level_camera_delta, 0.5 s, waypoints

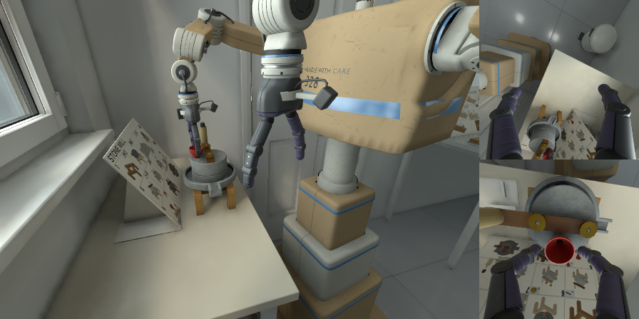R -154 263 675, 2 100 1, 35 0 -94, 61, tips 0 -39 147, 0 39 147. L 62 173 348, 0 100 0, -73 0 -68, 126, tips 0 73 146, 0 -72 147. Base. Camera 469, -1 42 91, 100 3 0

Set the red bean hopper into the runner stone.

R500476500500500500501t500499500i500500500 L500500500500500500500t500501500i500499500 B500500500
